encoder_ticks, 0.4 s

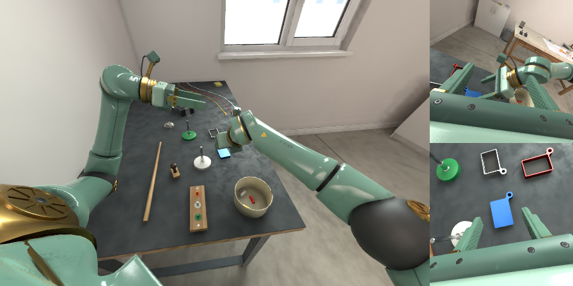R joints 96 -18 -84 57 -140 69 11, 596 246 69, 39 46 -80, 75 -66 -1, 71. L joints 36 43 25 121 -116 97 -38, 526 314 265, 65 -71 -27, -69 -70 20, 95. Torso joints 170. Camera 217 48 449, 63 42 -65, 56 -83 0
3138,1844,1093,2693,457,2832,2170,71,2463,2532,2338,3421,730,3151,1617,95,170

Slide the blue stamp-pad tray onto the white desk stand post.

3115,1838,1086,2676,451,2804,2167,71,2463,2532,2337,3421,730,3151,1617,95,170
